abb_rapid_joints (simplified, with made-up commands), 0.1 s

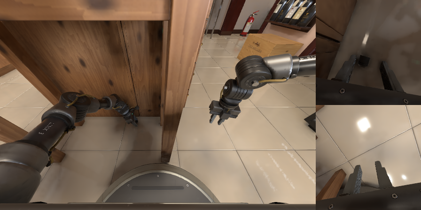R joints 120 41 -127 122 -65 11 2, 451 -299 285, 0 0 -100, -26 -97 0, 30. L joints 76 17 -124 53 -34 21 58, 633 181 17, 6 -34 -94, -99 -16 0, 52. Torso joints 40. Base. Head 0 46. Camera 131 0 738, 70 0 -72, 0 -100 0
T_ROB_R: MoveAbsJ [119.9,40.9,-126.6,122.2,-64.9,10.7,1.6], v10, fine, tool0;
T_ROB_R: g_MoveTo 29.7;
T_ROB_L: MoveAbsJ [76.3,16.7,-123.5,53.1,-34.4,21.4,57.8], v10, fine, tool0;
T_ROB_L: g_MoveTo 52.1;
Set_torso [40.4];
Set_base [0.0,0.0,0.0];
Set_head [0.1,45.8];

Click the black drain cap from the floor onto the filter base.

T_ROB_L: MoveAbsJ [76.3,16.6,-123.5,53.0,-34.4,21.4,57.8], v10, fine, tool0;
T_ROB_L: g_MoveTo 12.1;
Set_head [0.0,45.8];
